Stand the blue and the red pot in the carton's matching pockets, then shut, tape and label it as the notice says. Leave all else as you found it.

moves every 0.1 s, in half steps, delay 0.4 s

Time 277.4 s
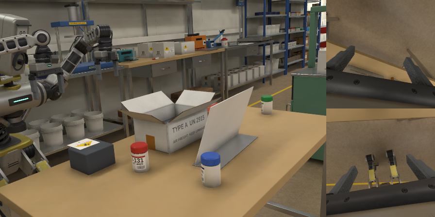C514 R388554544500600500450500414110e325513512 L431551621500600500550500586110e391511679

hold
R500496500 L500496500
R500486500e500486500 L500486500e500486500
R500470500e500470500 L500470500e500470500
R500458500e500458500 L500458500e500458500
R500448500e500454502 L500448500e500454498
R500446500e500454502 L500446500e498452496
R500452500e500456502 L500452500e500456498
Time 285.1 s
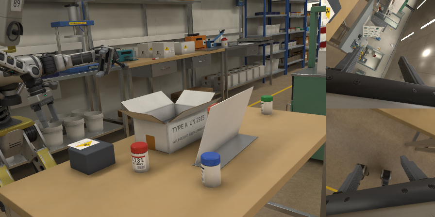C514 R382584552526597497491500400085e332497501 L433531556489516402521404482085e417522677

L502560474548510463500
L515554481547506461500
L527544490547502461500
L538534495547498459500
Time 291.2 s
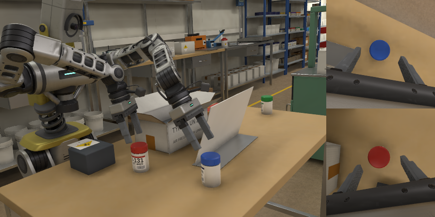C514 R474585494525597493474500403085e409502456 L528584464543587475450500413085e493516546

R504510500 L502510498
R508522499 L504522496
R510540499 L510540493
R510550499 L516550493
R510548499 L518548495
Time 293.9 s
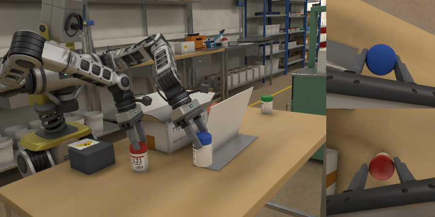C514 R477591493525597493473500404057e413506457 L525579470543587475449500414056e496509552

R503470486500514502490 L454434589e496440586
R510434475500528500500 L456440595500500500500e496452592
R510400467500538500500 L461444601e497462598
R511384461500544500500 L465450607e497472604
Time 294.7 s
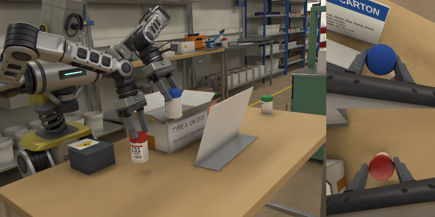C514 R479572485519597487445500416056e409498458 L505552509543587475449500414056e496486589

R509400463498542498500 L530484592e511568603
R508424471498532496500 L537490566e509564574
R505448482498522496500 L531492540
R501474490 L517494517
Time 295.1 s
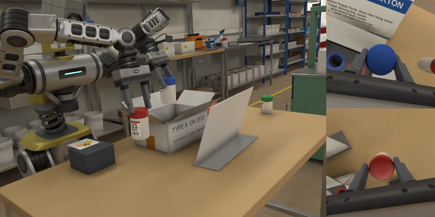C514 R482552477514597481422499437056e406490463 L505547530542587474448500414056e497491614

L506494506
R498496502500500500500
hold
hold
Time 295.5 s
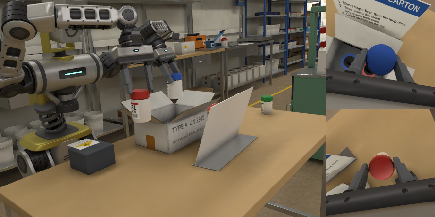C514 R483541472512597477412500452056e406487466 L512547539542587474448500414056e498501625

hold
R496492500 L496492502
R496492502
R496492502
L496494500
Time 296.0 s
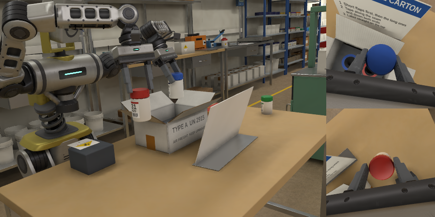C514 R483541472512597477412500452056e407487466 L512547539542587474448500414056e498501625

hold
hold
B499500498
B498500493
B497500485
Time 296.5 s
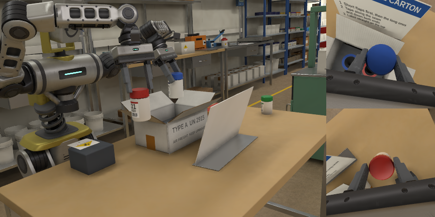C514 R483541472512597477413500452056e406487466 L512546539542587474448500414056e498501625

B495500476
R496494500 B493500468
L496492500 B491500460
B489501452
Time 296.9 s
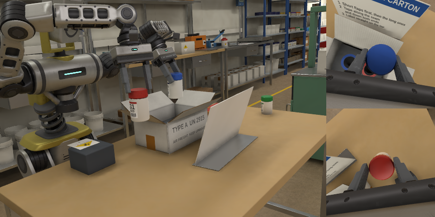C514 R481541471512597477412500453056e404487466 L511546537542587474447500415056e499501623

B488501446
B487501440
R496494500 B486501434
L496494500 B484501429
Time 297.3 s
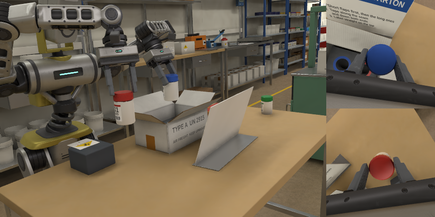C514 R465541463509597476406500466056e390487468 L503546524538587468436500423056e503501613

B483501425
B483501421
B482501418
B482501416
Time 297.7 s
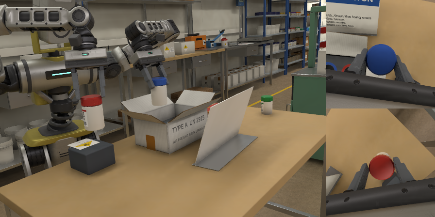C514 R443542455504597475402500482056e368487474 L492546510532587462424500435056e507501595

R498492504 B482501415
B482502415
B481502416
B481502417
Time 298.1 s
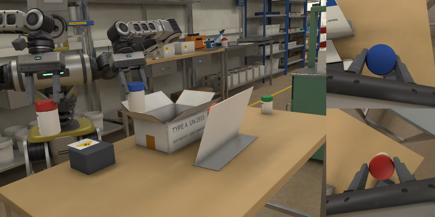C514 R411542452498597474400500506056e343487488 L472546493522587456410500456056e507500572

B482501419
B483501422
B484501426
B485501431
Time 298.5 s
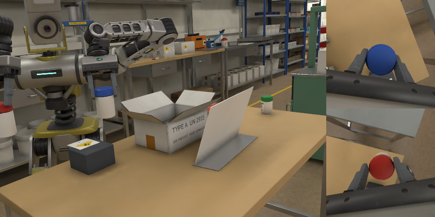C514 R375541458491597476406500534056e322487508 L445546480509587451402500482056e501500550

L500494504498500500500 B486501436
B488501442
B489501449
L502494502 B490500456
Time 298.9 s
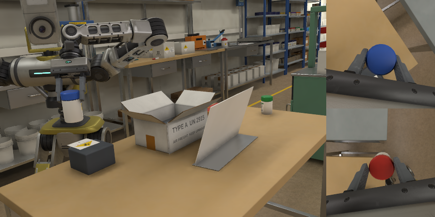C514 R352541467487597478414500551056e307487530 L424546476499587451400500501056e491500531

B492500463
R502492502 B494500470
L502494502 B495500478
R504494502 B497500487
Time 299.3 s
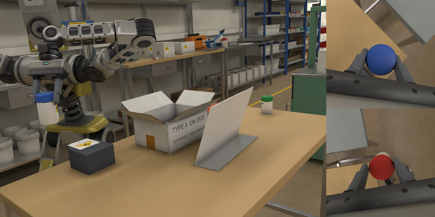C514 R333541479483597481424500565056e300487547 L406547476491587451402500518056e482501519

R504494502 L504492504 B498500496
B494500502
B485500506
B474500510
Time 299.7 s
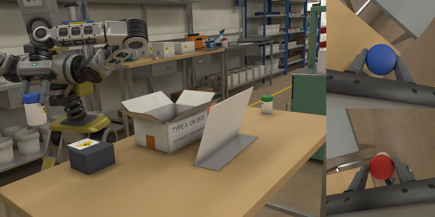C514 R327541484482597481428500569056e298487555 L400546476488587452403500524056e478501515

B463499514
B454499517
B446499520
B440499523
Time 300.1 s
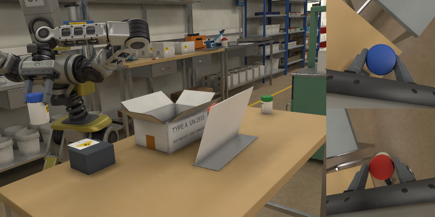C514 R331542488483597481427500568056e301487559 L404547482489587452402500522056e482501522

B435499525
B432498526
B431498526
R500492504 L500494504 B431498527
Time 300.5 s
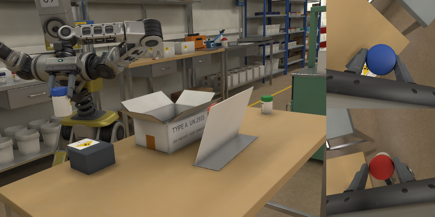C514 R346542505484597480423500563056e312487574 L419546504492587451401500516056e494501548

B433499526
B436499525
B441499522
B448499520
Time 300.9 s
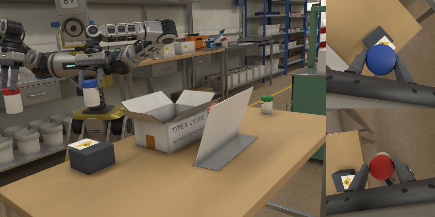C514 R365541534485597479417500556056e324487596 L438546538496587450400500508056e507501584

B456499517
L498494500 B465499514
B474499510
B485500506
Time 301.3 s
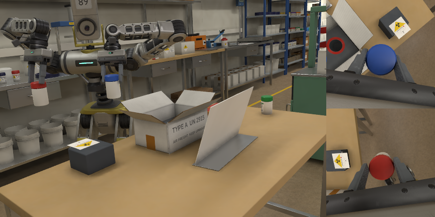C514 R378541555487597478414500551056e333487616 L451546565499587450400500501056e517501616

B495500503
B502500508
B506500519
B509501531
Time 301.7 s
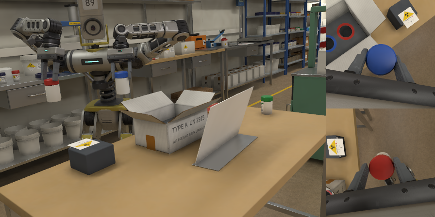C514 R383541564487597477413500549056e337487625 L455546575501587450400500499056e521501632

B512501542
B515501553
R502494502 L502494504 B517501562
L502494504 B519501569
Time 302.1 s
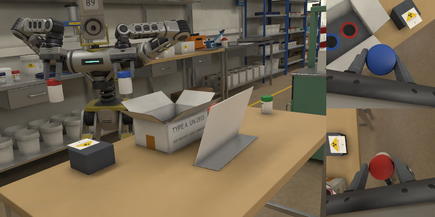C514 R389541561489597477410500544056e340487620 L460546575503587450400500494056e523501635

B521501574
B523501578
R500494502 B523502580
B523502579
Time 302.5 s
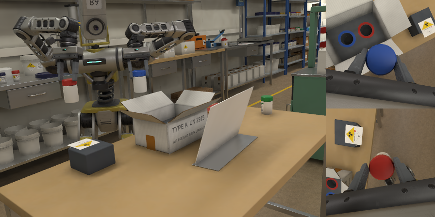C514 R411541552493597475404500528056e352487601 L479546579512587452403500476056e530501649

B522502577
B521501573
B519501568
B517501560
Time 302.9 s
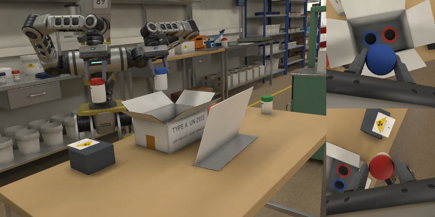C514 R446541546499597474400500502056e373487581 L504546590524587456412500452056e535501668

B515501551
R496492502 B512501541
B508500530
L496494500 B505500518
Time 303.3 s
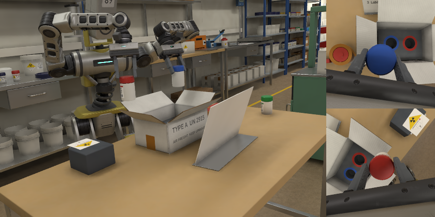C514 R472541548504597475401500483056e395487567 L521546602532587462423500436056e536501686

R494492502
hold
R496494500
L496492502
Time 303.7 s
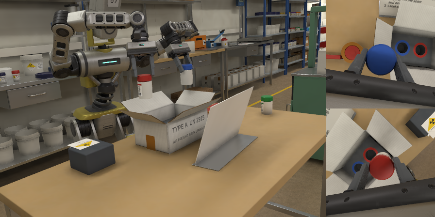C514 R482541550506597475403500475056e406487563 L526546607535587464428500430056e535501694

hold
hold
hold
R498500502
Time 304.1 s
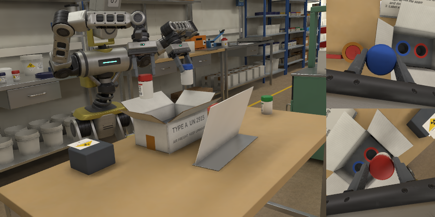C514 R482541549506597475403500475056e406487562 L526546607535587464428500430056e535501694

R498510502
R498524500
R500536498
R500544498
R500548500
R500544500500498500500
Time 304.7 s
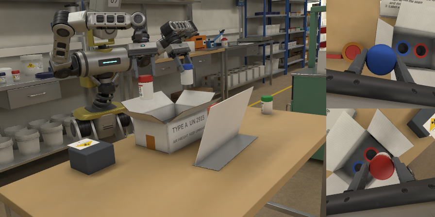C514 R482544549506597475403500475056e406488562 L526546607535587464428500430056e535501694

R498540500
R498528498
R498516500
R500502502
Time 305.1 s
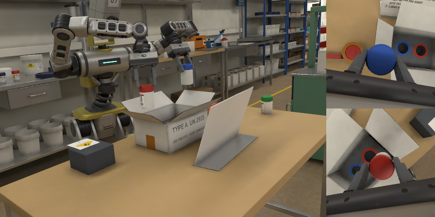C514 R482556549506597475403500475056e407492559 L526546607535587464428500430056e535501694

hold
hold
hold
hold
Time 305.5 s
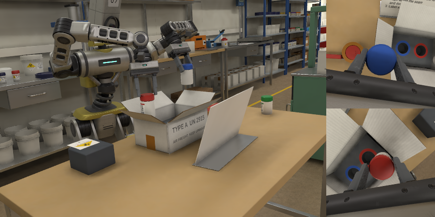C514 R482561548506597475403500474056e408494558 L526546607535587464428500430056e535501694

R506496504498500500500
R516498505496500498500
R528502506494500498500
R539506507492500497500e540504521
R547508509490500497500e546506525
R547508509490500497500e546510525
